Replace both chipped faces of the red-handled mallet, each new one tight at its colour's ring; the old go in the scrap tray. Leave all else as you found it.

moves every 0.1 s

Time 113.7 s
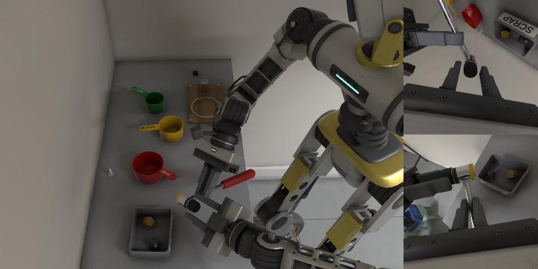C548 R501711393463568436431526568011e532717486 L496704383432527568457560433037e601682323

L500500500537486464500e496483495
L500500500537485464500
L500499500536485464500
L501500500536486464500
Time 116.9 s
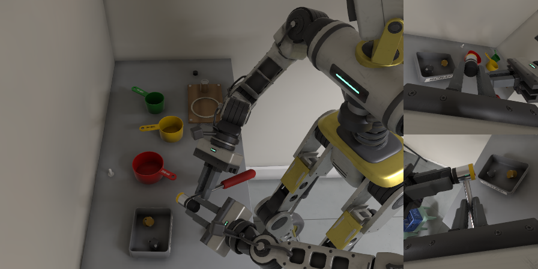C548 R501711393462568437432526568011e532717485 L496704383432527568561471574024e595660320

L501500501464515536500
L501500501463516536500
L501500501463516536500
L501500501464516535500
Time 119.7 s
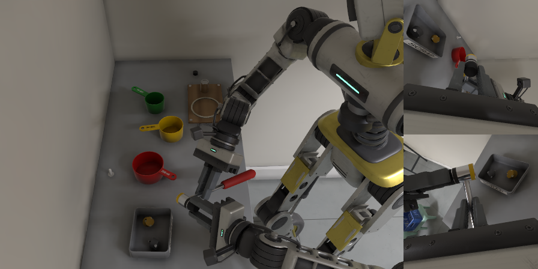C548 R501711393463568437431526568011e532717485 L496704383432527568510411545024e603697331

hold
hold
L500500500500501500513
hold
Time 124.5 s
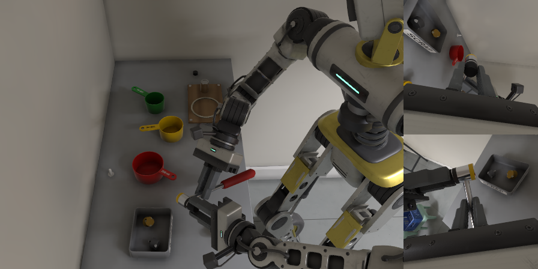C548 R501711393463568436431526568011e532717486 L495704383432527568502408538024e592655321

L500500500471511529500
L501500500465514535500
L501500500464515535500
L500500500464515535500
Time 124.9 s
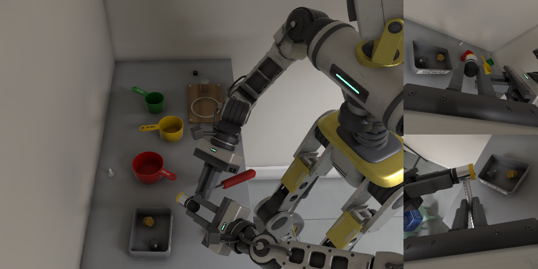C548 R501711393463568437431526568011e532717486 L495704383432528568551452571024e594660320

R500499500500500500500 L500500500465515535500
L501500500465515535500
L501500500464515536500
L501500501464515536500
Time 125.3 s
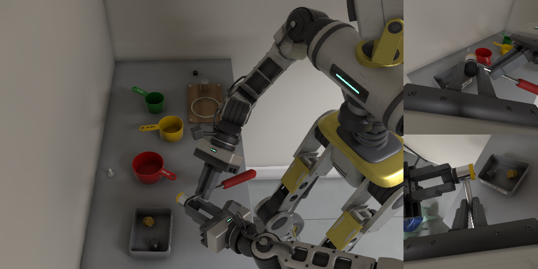C548 R501711393463568437432526569011e532717485 L495704383431527567573526564024e596665320

L501500501464516535500
L501500501464516534500
L501501501464515534500
L501501500464515535500
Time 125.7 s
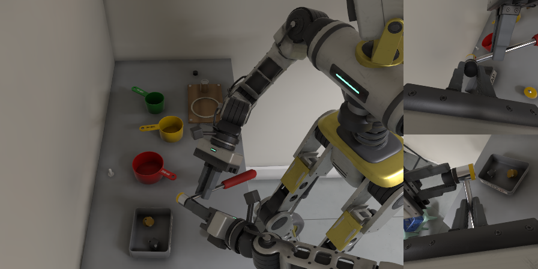C548 R501711393463568437432527568011e532717485 L495704383431526568550584518024e598671320

L501500500463516535500
L501500500463515534500
L501501501464515534500
L500501501464515535500
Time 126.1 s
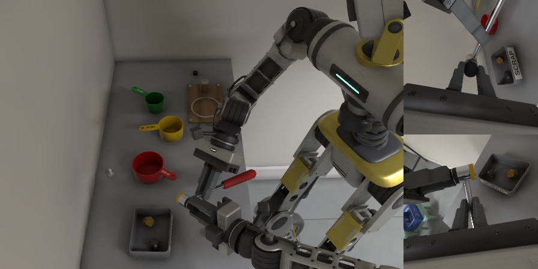C548 R501711393463568437432526568011e532717485 L495704383432527568498592462024e600677321

L500501500464515535500
L501500500464514535500
L501500500464514535500e502508503
L500501501463514535500
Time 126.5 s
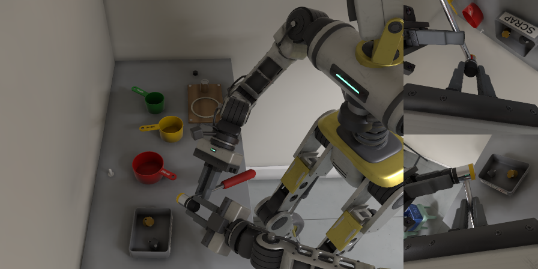C548 R501711393463568437431526568011e532717485 L495703383432527568446545429024e601682323

L500501501463515535500
R500499500 L500501500464515535500
L500501500464514536500
L500500500464514536500
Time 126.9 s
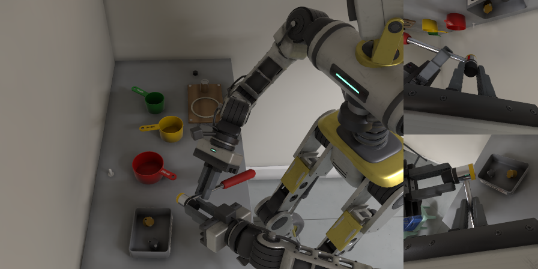C548 R501711393463568437431526568011e532717485 L495704383432527568427471439024e602688326

L500500500464514535500
L500500500464514535500
L500501500464515536500
L500500500464515536500
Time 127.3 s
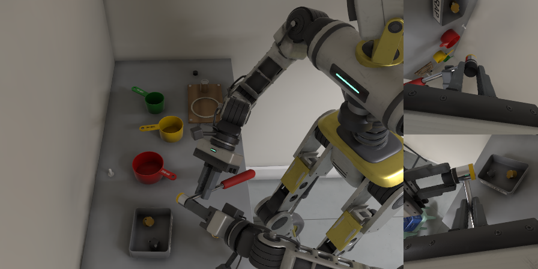C548 R501711393462568437432525568011e532717485 L495704383432527568451414485024e603692328

L501501500466514533500
L501500500479509521500
L500502500491504508500
L500502500497501502500
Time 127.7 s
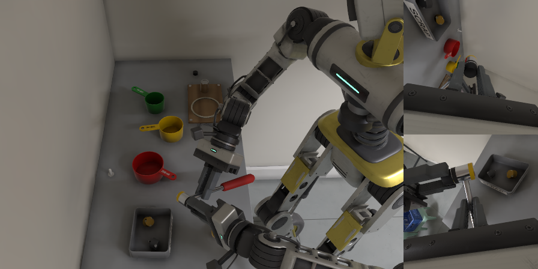C548 R501712393462568437432526568011e532717486 L495703383432526569474404511024e603695330

hold
hold
L501502500498500500515
hold
L500500500
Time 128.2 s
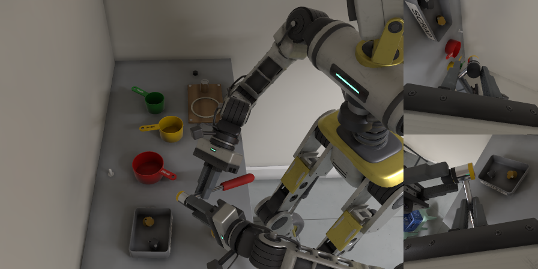C548 R501711393463568437431526568011e532717486 L495704383432527568474404512039e603695330

hold
hold
L503498497
L508496492500500500504
L517493483e518493489
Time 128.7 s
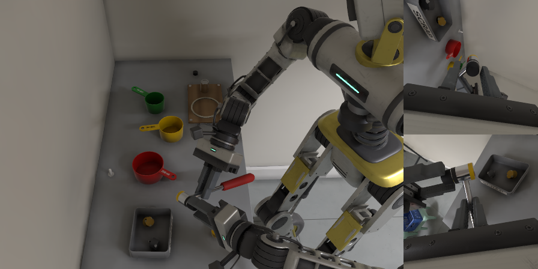C548 R501711393463568437431526568011e532717485 L497703381432528568474404513039e605694329

L526490475500501500516e527490486
R500500501501500500500 L532487469
R500502505502500500500 L533486468501500500521
R499509515507500498500 L526490475
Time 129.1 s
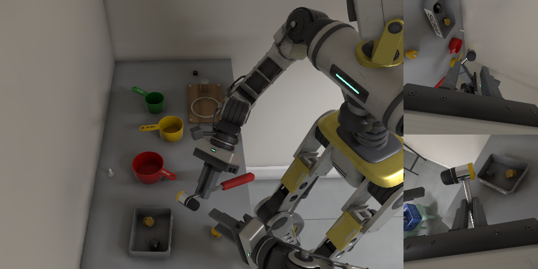C548 R501712394463569438431525568011e531717486 L510698369432527568474404512051e618690323

R499517525512500496500 L516493484
R497524535518499495500e495496513 L507497493
R497529540521499494500
R498533538521499494500e490491518 L500500500
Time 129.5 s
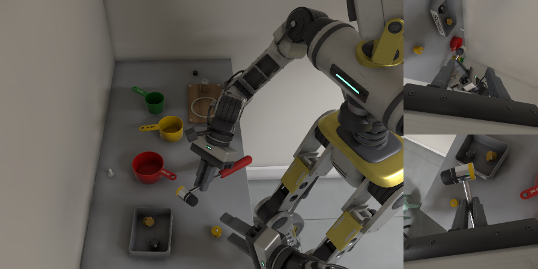C548 R500722408469585456432513572011e529715491 L514696364432527568474404512060e623688322

R499536533518499494500e489489520
R499537523513500496500
R500537512507500498500
R500532505
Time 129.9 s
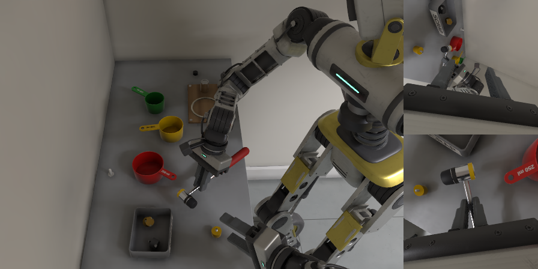C548 R500738418475593474432502573011e528713498 L514696364432527568474404512060e623688322

R500525501
R500515500
R501507500
hold
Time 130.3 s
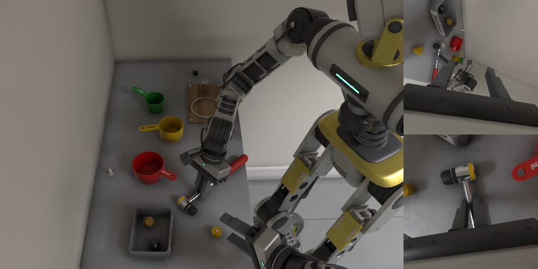C548 R500746418476594474432502573011e530714500 L514696364432527568474404512060e623688322

R500501500500500500519
hold
hold
hold
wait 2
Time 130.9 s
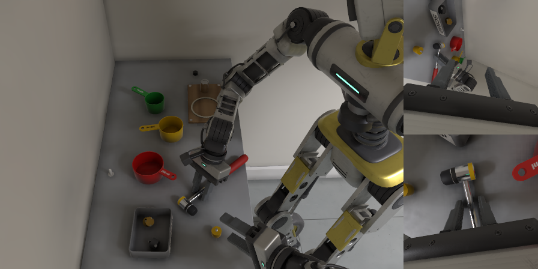C548 R500746418476594474432502573030e530714500 L514696364432527568474404512060e623688322

R502495502 L500502501506498496500
R504488503500500500503 L501504502515495491500
R507477501499498501500 L501506503527493484500
R511470495498496502511e496499493 L501508504537491479497
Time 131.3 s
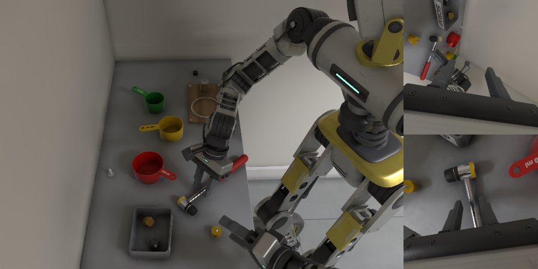C548 R501741419475593473431502572033e529713501 L514698365431521569461409489060e624690323

R517473479495493504500e498502484 L501510504543491475500
R521480462493489506512e499504477 L501510505545492474500
R522492452491487508500e503505474 L501510505546495474500
R522501450491486509504e506506477 L501510504546498474500
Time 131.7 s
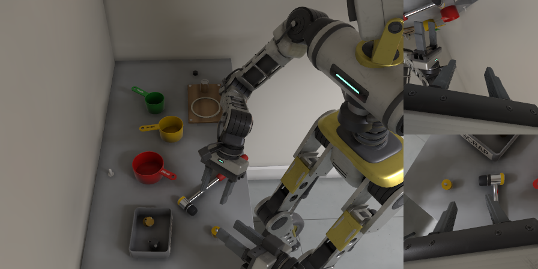C548 R510732405472588461421502561056e529714492 L515702367428502569437457435057e626696327

R517505461493489507500 L501509504545500475500
R511506475495493505500 L501509504542502477500
R506504488 L501508503532503482500
R502502497 L501505502521502489500
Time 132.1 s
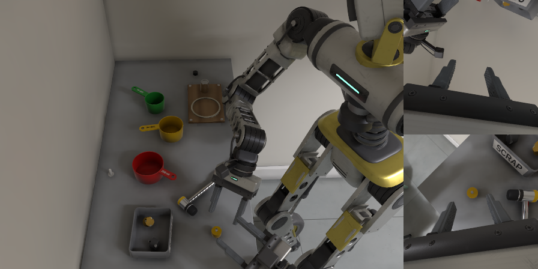C548 R515734393470582451414500552060e530716487 L515706368427485567432523430057e626701331

L501502502510501495500
hold
L500500500500500500500
hold
R500501500500500500494
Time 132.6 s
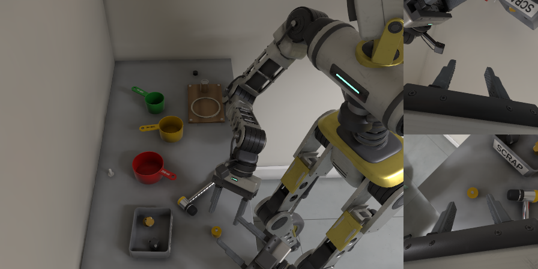C548 R515734393470582451414500552060e530716487 L515707369427482566433532434057e627702332

R498504498
R496508496500500500488
R493514493
R492518491500500500496
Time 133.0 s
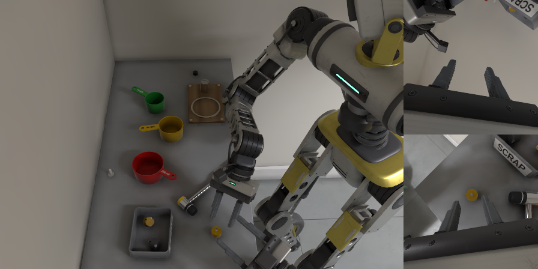C548 R513738391470582451414500552042e531716486 L515707369427482566433532433057e627702332

R492518490
R494515491
R496510494
R498506497
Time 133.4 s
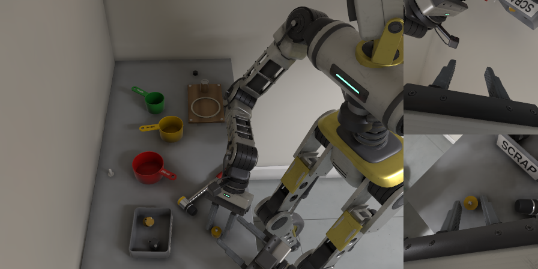C548 R510745387470582451414500552038e531716484 L515707369427482566433532433057e627702332

R499503499
hold
hold
R500500500499500500493
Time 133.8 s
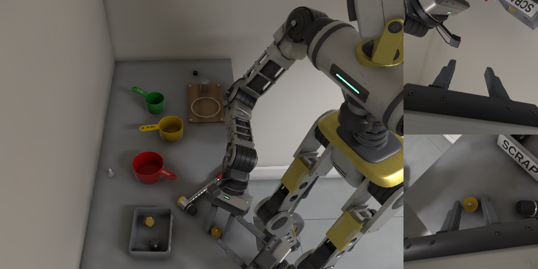C548 R510745387470582451414500552038e531716484 L515707369427482566433532433057e627702332

hold
R500500500500500500500
hold
hold
R500500500500500500469
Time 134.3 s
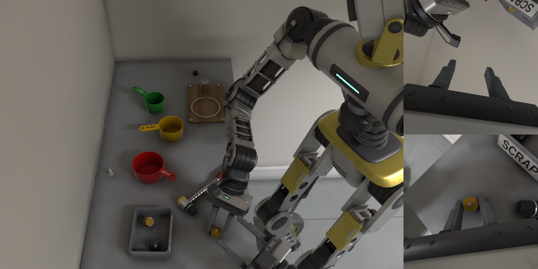C548 R510745387470582451414500552024e531716485 L515707369427482566433532433057e627702332

hold
hold
hold
R500496500e502501499 L492498506
R500490500e500500498 L485496512
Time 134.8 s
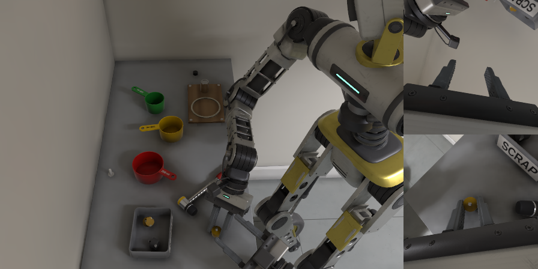C548 R510744387470582451414500552024e531716484 L513706371427482566433532434057e625703332

R500479500499500499500e496497496 L483496515
R499468499498501497500e493495494 L485497514
R496461497492505491500e495497496 L491497509
R494461496484509482500 L497499503
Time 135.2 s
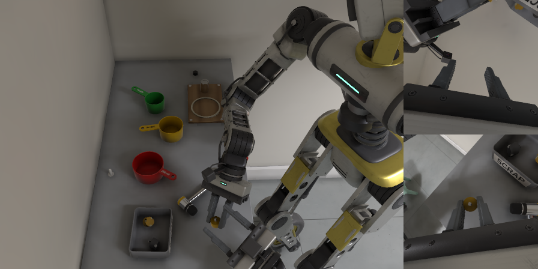C548 R509730386476580445418514555024e529715482 L508705375427482566433532433057e620704334

R492464494478513472500
R489467493474516465500
R488469492474515460500e515509497
R487469493477513458500e514508490
